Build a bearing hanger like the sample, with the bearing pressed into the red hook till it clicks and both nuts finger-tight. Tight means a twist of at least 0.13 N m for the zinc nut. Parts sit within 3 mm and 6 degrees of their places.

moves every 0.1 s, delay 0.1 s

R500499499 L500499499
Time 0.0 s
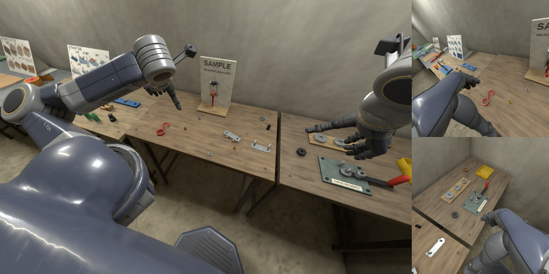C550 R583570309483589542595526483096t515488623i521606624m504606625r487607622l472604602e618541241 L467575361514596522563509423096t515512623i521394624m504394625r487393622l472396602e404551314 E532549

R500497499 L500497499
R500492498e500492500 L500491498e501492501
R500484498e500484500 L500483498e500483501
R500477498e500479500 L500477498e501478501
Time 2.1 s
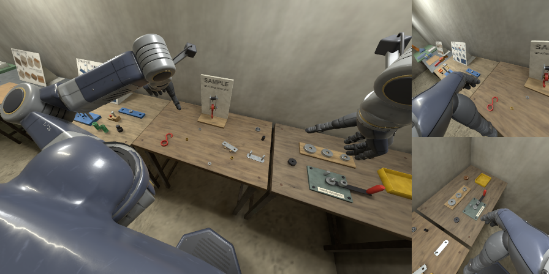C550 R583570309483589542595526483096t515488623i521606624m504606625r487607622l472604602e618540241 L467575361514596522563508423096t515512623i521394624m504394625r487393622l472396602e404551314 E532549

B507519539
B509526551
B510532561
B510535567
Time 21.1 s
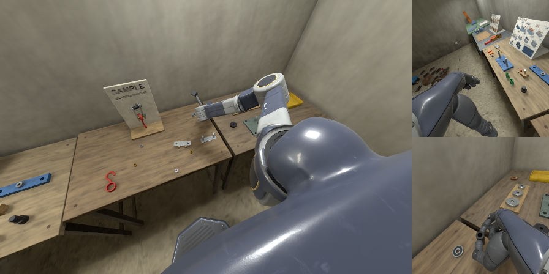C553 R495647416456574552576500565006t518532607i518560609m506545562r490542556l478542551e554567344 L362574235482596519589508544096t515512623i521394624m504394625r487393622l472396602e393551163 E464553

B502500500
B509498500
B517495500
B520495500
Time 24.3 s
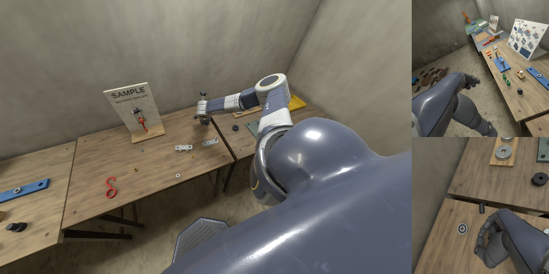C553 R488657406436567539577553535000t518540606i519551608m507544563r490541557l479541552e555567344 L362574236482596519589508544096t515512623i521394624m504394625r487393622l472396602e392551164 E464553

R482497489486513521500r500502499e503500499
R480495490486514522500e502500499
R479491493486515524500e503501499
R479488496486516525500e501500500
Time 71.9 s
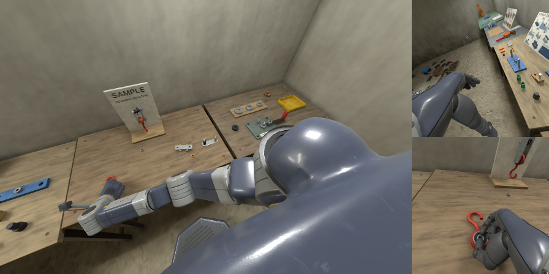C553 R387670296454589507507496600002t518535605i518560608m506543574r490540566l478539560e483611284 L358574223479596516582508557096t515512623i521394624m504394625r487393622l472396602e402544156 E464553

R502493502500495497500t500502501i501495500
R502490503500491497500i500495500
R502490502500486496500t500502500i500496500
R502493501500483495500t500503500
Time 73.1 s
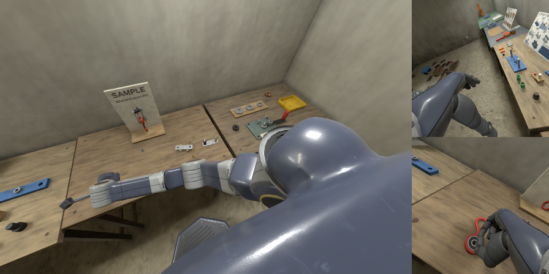C553 R389664298476596488448498585000t518541606i519550607m506543571r490540564l479540557e493615297 L359574223479597516582508557096t515512623i521394624m504394625r487393622l472396602e403544155 E464553

R501495502503483496500m500500497r500500497l500500498
R502496503503483496500i505481484m500500497r500500497l500500498
R502495502504483496500m500500497l500500498
R502495502504483496500m500500497r500501497l500501498
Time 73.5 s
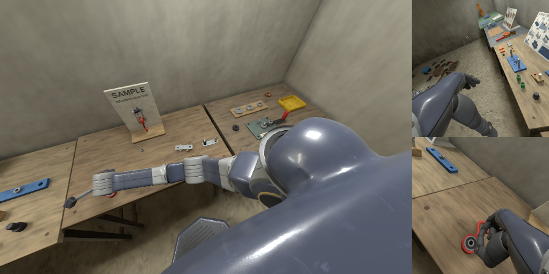C553 R389662299486598487427499569000t518541606i519550607m506543567r490540560l479540554e494614301 L359574223479597516582508557096t515512623i521394624m504394625r487393622l472396602e403544155 E464553

R501495502504482497500l500501498e499493511
R502495503505482497500m500501498
R503495502505483497500r500501499l500501499
R502495501504484498500m500501499l500501499
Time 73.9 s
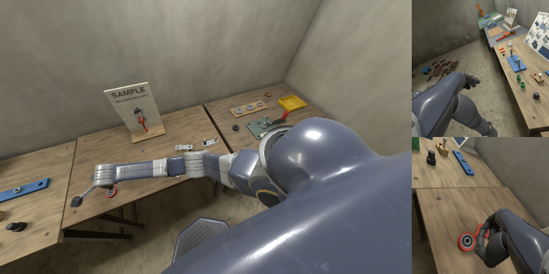C553 R390660300495600492412499547000t518541606i519550607m506544564r490540557l479541552e494611306 L359574223479597516582508557096t515512623i521394624m504394625r487393622l472396602e403544155 E464553

R502496502504484498500r499501499
R502497502504486498500r499502499
R502497501504488499500
R502498501502493500500
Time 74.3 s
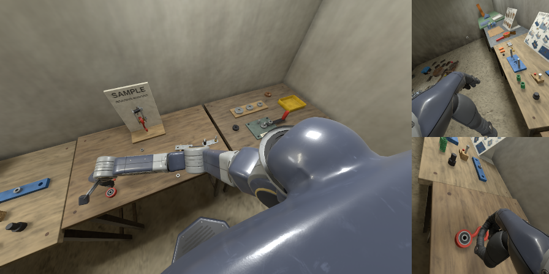C553 R390659301500600498403500524000t518541606i519550607m507545563r490542556l478542551e494609308 L359574223479597516582508557096t515512623i521394624m504394625r487393622l472396602e403544155 E464553

hold
R502499500500500500500
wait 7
Rt503519487i504483487
Rt502517490i503485491m500500501
Rt502505504i500497507m499497512
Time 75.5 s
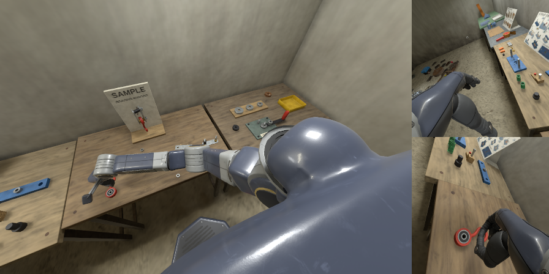C553 R391658301500600500402500518000t518541606i519550607m507545563r490543556l478542551e495609309 L359574223479597516582508557096t515512623i521394624m504394625r487393622l472396602e403544155 E464553

Rt497484517i499523519m498508542r500499502l500499501
Rt497458516i501547516m498537557r500498506l501499504
Rt498455510i504549506m499561545r500499506l501498506
Rt500465500i505530498m502551519r500499504l500499503
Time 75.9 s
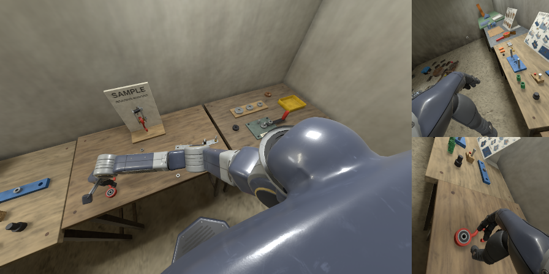C553 R391658301500600500402500518047t515513625i519585628m504564617r490541560l478540554e495609309 L359574223479597516582508557096t515512623i521394624m504394625r487393622l472396602e403544155 E464553

Ri504512497m502527502r500500502l500500502
Rt500492498i502504499m501510499r500500502l500500502
Rr500500502
Rr500500502l500500502
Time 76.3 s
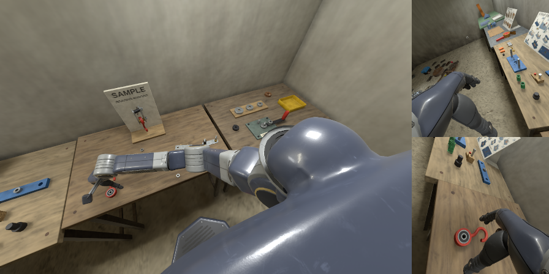C553 R391658301500600500402500518096t515489623i524604625m506605625r490541564l478540557e495609309 L359574223479597516582508557096t515512623i521394624m504394625r487393622l472396602e403544155 E464553

Rt500501500i500499500m500499500r500499502l501499502
R501501498t500509501i500490501m500491500
R500504495t500513501i500488501m500488500
R499506493500499500500t500515501i500491500m500488500
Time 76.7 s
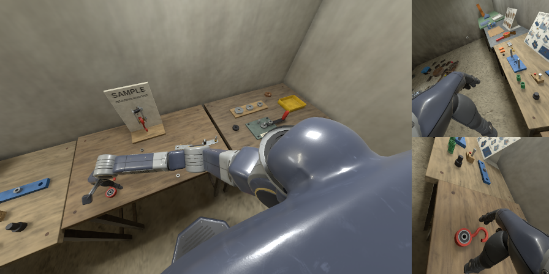C553 R391659301500600500402500518090t515494624i524597626m506600625r490540566l479539560e494609309 L359574223479597516582508557096t515512623i521394624m504394625r487393622l472396602e403544155 E464553

R499506493t500513500i500491499m500488500
R499507494500499500500t500506500i500490499m500489500
R500508494t500505500i500497500m500495500
R500508494i500500501
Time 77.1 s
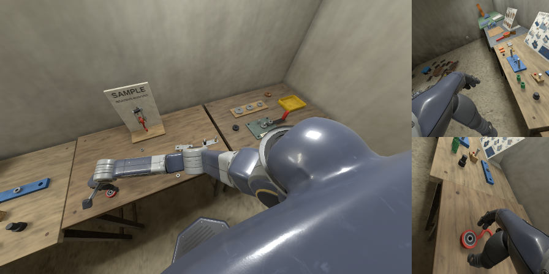C553 R390662298500600500401500517063t515507624i524585625m506585625r490540566l479539560e493609307 L359574223479597516582508557096t515512623i521394624m504394625r487393622l472396602e403544155 E464553

R499508494500499500500t500509500i500498500m500498500r500501499l500501499
R500509495t500501500r500501500l500501500
R501510498t500506500i500498500m500495500l500500499
R501508499t500497500m500499500r500500501l500500501
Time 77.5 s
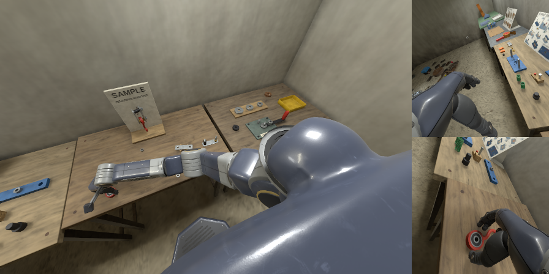C553 R389667296501600500401501516055t515513624i524583625m506583625r490541566l479539559e492610305 L359574223479597516582508557096t515512623i521394624m504394625r487393622l472396602e403544155 E464553

Rm500501500
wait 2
Rt500501500i500501500m500499500
Rt500505500i500496500m500495500
hold
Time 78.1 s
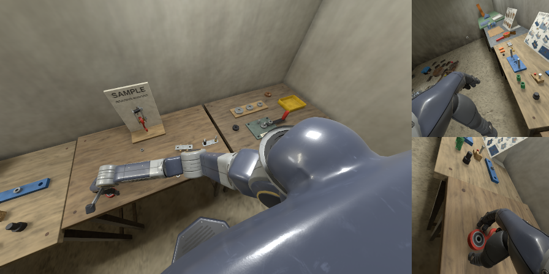C553 R389668296501600500401501516058t515511624i524584626m506583625r490541566l478539560e492610305 L359574223479597516582508557096t515512623i521394624m504394625r487393622l472396602e403544155 E464553

Rt500505500m500495500
Rt500504500i500495500m500495500
Rt500504500i500494500m500495500
Rt500504500i500494500m500495500
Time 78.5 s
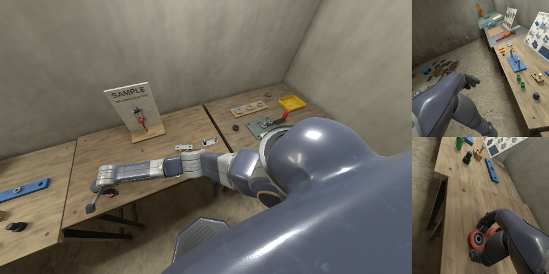C553 R389668296501600500401501516046t515517625i524579626m506576625r490541566l478539560e492610305 L359574223479597516582508557096t515512623i521394624m504394625r487393622l472396602e403544155 E464553

Rt500504500i500493500m500498500
Rt499500500i500498500
Rt501516497i499492498m500492498r500500498l501500498
Rt503531491i498485496m500485495r500500497
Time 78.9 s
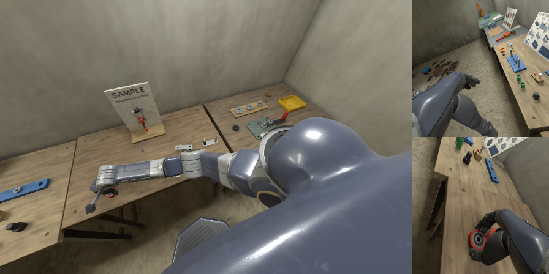C553 R389668296501600500401501516041t515518625i524573626m506574626r490541566l478539560e492610305 L359574223479597516582508557096t515512623i521394624m504394625r487393622l472396602e403544155 E464553

Rt504540485i498480494m500481492r500500497l501500497
Rt504539486r500500497
Rt504539485i498479493m499480492r500500497l501500497
Rt503536488i498481495m499482494r500500497
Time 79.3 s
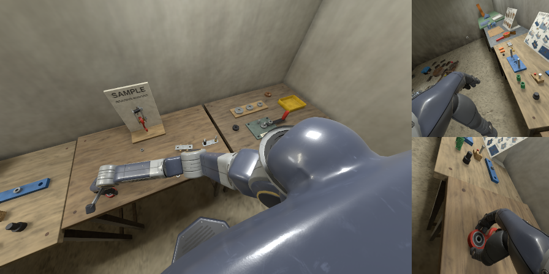C553 R389668296501600500401501516037t515520624i524572626m506572625r490540563l479539557e492610305 L359574223479597516582508557096t515512623i521394624m504394625r487393622l472396602e403544155 E464553

R501489500500501501500t502529491i498485496m500485495r500500497l500500498
R502475501500502501500r500501497l500500498e500495507
R511465505500506500500m500485495l500500498e505497512
R523461513500512500500t504531490m499484494r500501497l500501498
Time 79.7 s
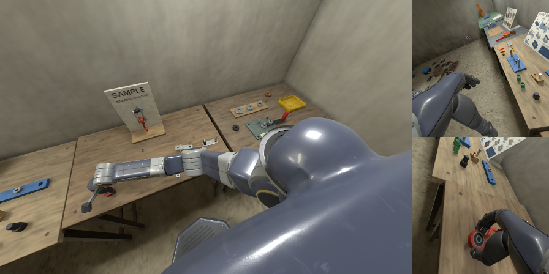C553 R390661296500600500402500518037t515520624i525571625m507573626r490541559l479539554e493610306 L359574223479597516582508557096t515512623i521394624m504394625r487393622l472396602e403544155 E464553

R534467519500515500500t505535488i497483495m499482493
R542476524500516500500t505538486i497481494m499480492r500501498l500501499
R546486526501516499500t505540485i497480494m499479492l500501499
R547492527501516499500r499501499
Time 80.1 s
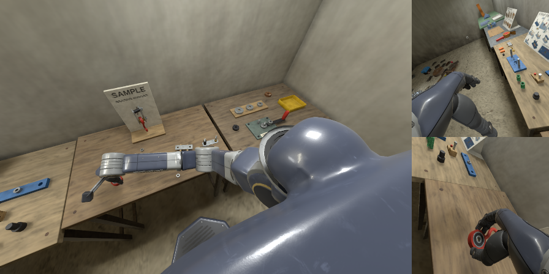C553 R405649305499600500408499540037t515520624i524571625m506572625r490542556l478541552e503614311 L359574223479597516582508557096t515512623i521394624m504394625r487393622l472396602e403544155 E464553

R548495527500516499500r499501499l500501499e534515498
R548496527500516499500e534514496
R548496528500516499500
R549497528500516499500
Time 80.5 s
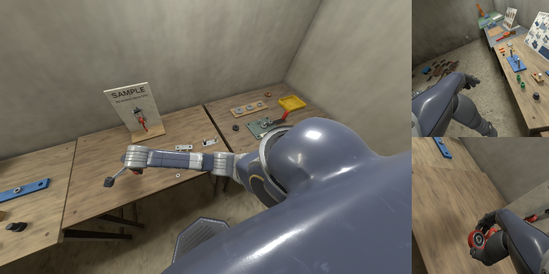C553 R425647317499600500421500561036t515520624i524571625m506572625r490543556l478542551e518622309 L359574222479597516582508557096t515512623i521394624m504394625r487393622l472396602e403544155 E464553

R549497528501516499500
R548497527501516499500
R548497527500516499500e524510481
R548497527500516499500e521508480
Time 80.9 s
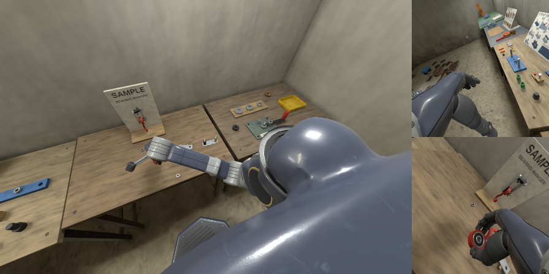C553 R443645328499600500436500577036t516520624i524571625m506572625r490543556l478542551e531628301 L359574222479597516582508557096t515512623i521394624m504394625r487393622l472396602e403544154 E464553

R548497527500516499500e517508478
R548497527500516499500e513507478
R548497528500515499500e510505479
R548497528501515499500e508504482
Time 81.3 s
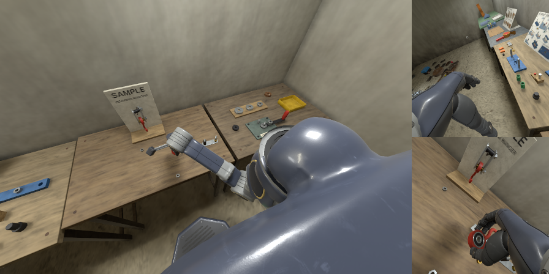C553 R466644341500600500459500591036t516520624i524571625m506572625r490543556l478542551e539632291 L359574223479597516582508557096t515512623i521394624m504394625r487393622l472396602e403544155 E464553

R548496527501516500500
R547496527500516500500
R547496527500516499500
R547497527500516499500
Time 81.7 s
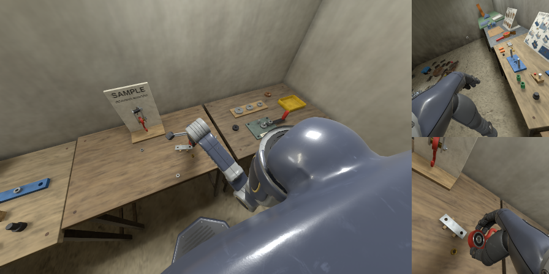C553 R487643354499600500482500598036t516520624i524571625m506572625r490543556l478542551e541633284 L358574223479597516582508557096t515512623i521394624m504394625r487393622l472396602e403544155 E464553

R548498527500516500500
R548499527501516500500
R547502526501516499500
R545508526500516499500e507498506
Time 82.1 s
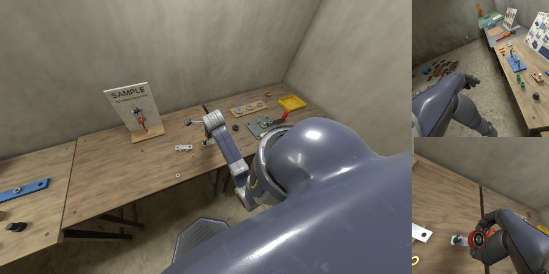C553 R507642366499600500507500600036t516520624i524571625m505572625r490543556l478542551e542633284 L358574223479597516582508557096t515512623i521394624m504394625r487393622l472396602e402544155 E464553

R537516522500514500500e506499502
R526523514501512500500
R514520506501508499500
R504509501
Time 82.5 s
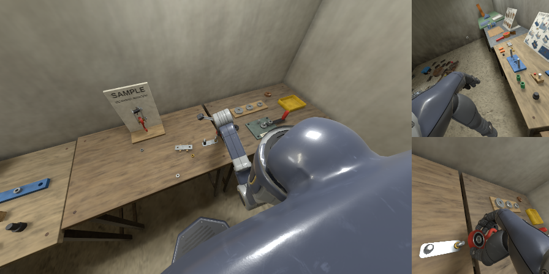C553 R521651374499600500527501596036t516521624i524571625m505572625r490543556l478542551e544633284 L358574223479597516582508557096t515512623i521394624m504394625r487393622l472396602e402544154 E464553

hold
hold
hold
hold
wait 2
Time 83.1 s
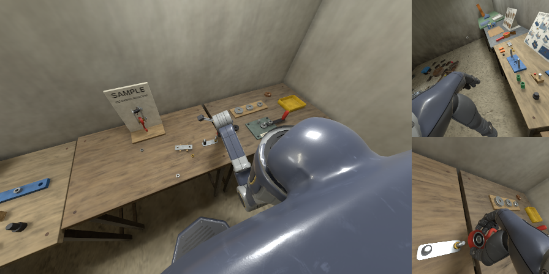C553 R522652374500600500528500596036t516521624i524571625m505572625r490543556l478542551e544633283 L358574223479597516582508557096t515512623i521394624m504394625r487393622l472396602e402544154 E464553

R500499499500501500500
hold
hold
hold
R497500499500500497500
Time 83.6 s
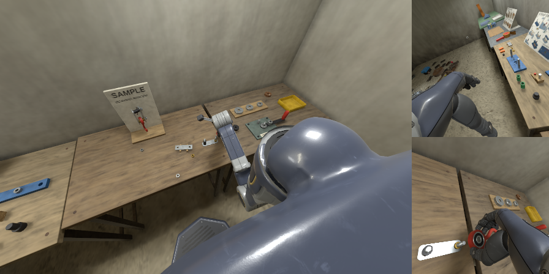C553 R522652374500600500528500596036t516521624i524571625m505572625r490543556l478542551e544633283 L358574223479597516582508557096t515512623i521394624m504394625r487393622l472396602e402544155 E464553

R492502497499501495500
R490503496499501494500
R491502497499502494500
R492501497499502494500
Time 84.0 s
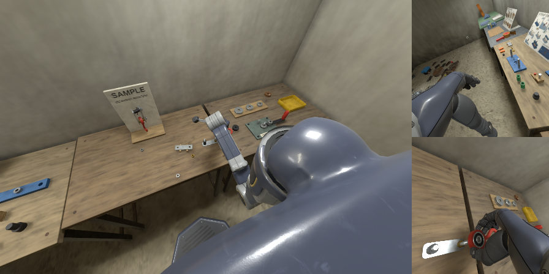C553 R518653373508600499530499595036t516521624i524571625m505572625r490543556l478542551e543633285 L358574223479597516582508557096t515512623i521394624m504394625r487393622l472396602e402544155 E464553

R494501498500501495500
R496501498
R497501498499500499500
R498501498
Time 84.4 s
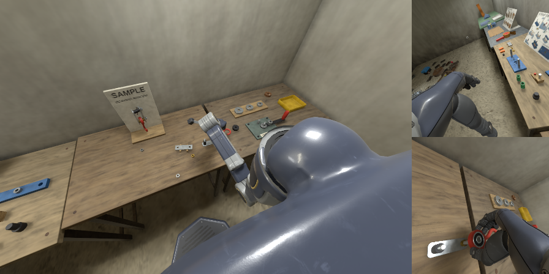C553 R516654372513599498531498595036t516521624i524571625m505572625r490543556l478542551e543632288 L358574222479597516582508557096t515512623i521394624m504394625r487393622l472396602e403544154 E464553

R500501499500500500500
R501502500
R501503500
R501504499
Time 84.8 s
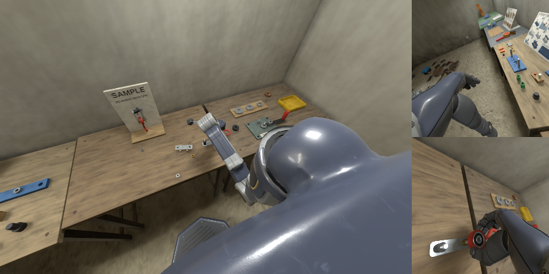C553 R515655372513599497531498595036t516521624i524571625m505572625r490543556l478542551e543632288 L358574222479597516582508557096t515512623i521394624m504394625r487393622l472396602e403544154 E464553

R501504499
R501502500
R501500500
hold
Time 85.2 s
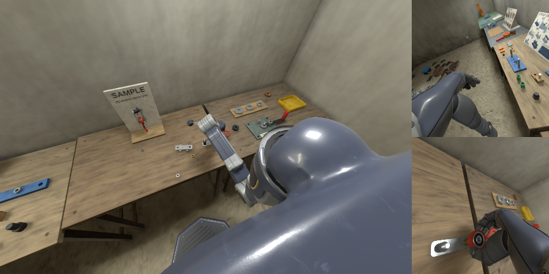C553 R515657372513599497531499595036t516521624i524571625m505572625r490543556l478542551e543632287 L358574223479597516582508557096t515512623i521394624m504394625r487393622l472396602e402544154 E464553

hold
R501504499
R501509499
R501512500500501500500
R501513500
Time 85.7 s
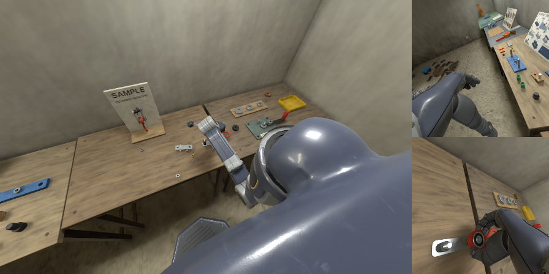C553 R515659372513599497531498595036t516521624i524571625m505572625r490543556l478542551e543632286 L358574223479597516582508557096t515512623i521394624m504394625r487393622l472396602e402544155 E464553

R501512499501501500500
R501510499
hold
hold
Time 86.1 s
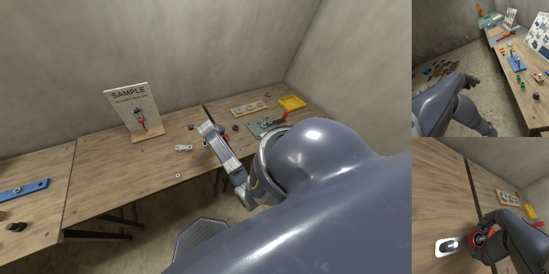C553 R515665372513599497533498595036t516521624i524571625m505572625r490543556l478542551e542633284 L358574223479597516582508557096t515512623i521394624m504394625r487393622l472396602e402544154 E464553

R501499500
hold
R501500499t502531490i497485496m500484494
Rt501511498i499495499m500494498
Rt500499500i500501500m500501500
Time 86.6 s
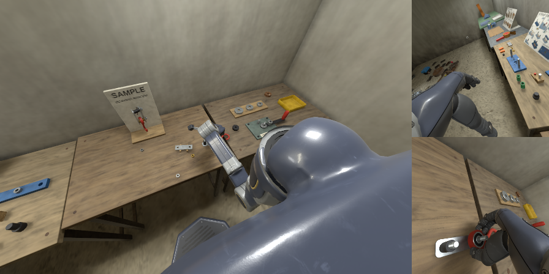C553 R515665372513599498533498595037t516520624i524572625m505572626r490543556l478542551e542633284 L358574223479597516582508557096t515512623i521394624m504394625r487393622l472396602e402544154 E464553

Rt500498500i501502500m500502500
R501499500t500498500i500503500m500503500
Rt500497500i500504500m500504500
Rt500490500i500510500m500510500r500499504l501498504
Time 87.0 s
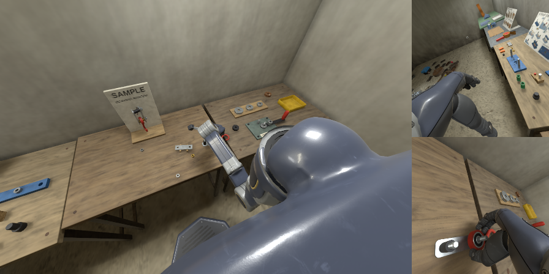C553 R515665372513599498533498595043t516517625i524575625m505575626r490543556l478542551e542633284 L358574223479597516582508557096t515512623i521394624m504394625r487393622l472396602e402544155 E464553

Rt500492500i500507500m501507500l500499503
Rt499496500r500498506l501498506
Rr500499503l500499503
R501498499l500500503
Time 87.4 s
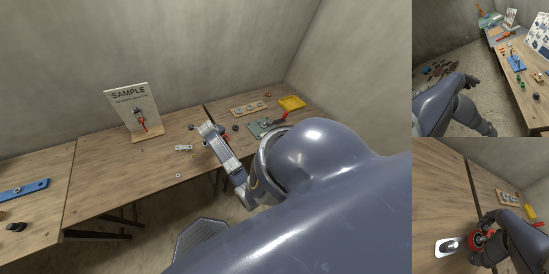C553 R515665372513599498533498595058t516509625i524582625m506583626r490541560l478540555e542633284 L358574223479597516582508557096t515512623i521394624m504394625r487393622l472396602e402544155 E464553

R501489499t500501500r500500502l500500502
R500478499l501499502
R499468498r500500502l501499502
R497464496r500500502
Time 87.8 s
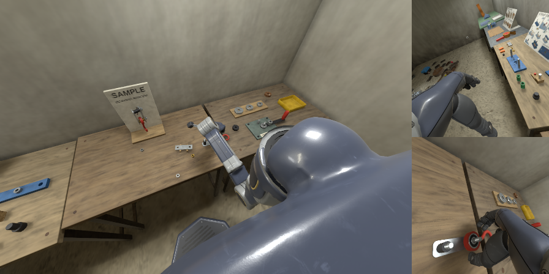C553 R515658372513599498533498595058t515510625i524582625m506583626r490541563l478539559e542633286 L358574223479597516582508557096t515512623i521394624m504394625r487393622l472396602e402544155 E464553

R493469493r500500502e503495520
R491477491499501500500e502496517
R494488494
R498496498
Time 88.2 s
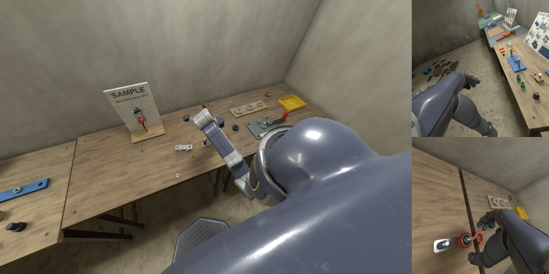C553 R512646369513599498533498594058t515510625i524582625m506583626r490540565l479539559e543631292 L358574223479597516582508557096t515512623i521394624m504394625r487393622l472396602e402544155 E464553

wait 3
Ri499501500
Rt500498500i499504501m500495498
Rt500491501i496511501m499481489
Rt500483500i494517500m499468472
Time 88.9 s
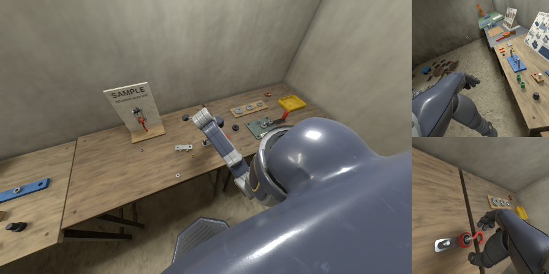C553 R511646369513599497533498594058t515510625i523584626m506582625r490540566l479539559e543631293 L358574223479597516582508557096t515512623i521394624m504394625r487393622l472396602e403544155 E464553

Rt500481498i494517498m500468461
Ri495510497m503482463
Ri497504498m502494479
Rm500499492
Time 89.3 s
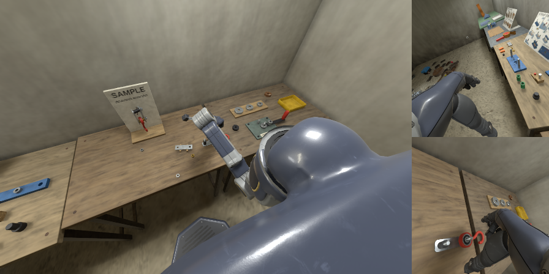C553 R511646369513599497533498594068t515492624i517603625m506546590r490540566l479539559e543631293 L358574223479597516582508557096t515512623i521394624m504394625r487393622l472396602e403544155 E464553

Rm500500497
Rm499500498
hold
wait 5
R493506491502500506500t500511501i500494500
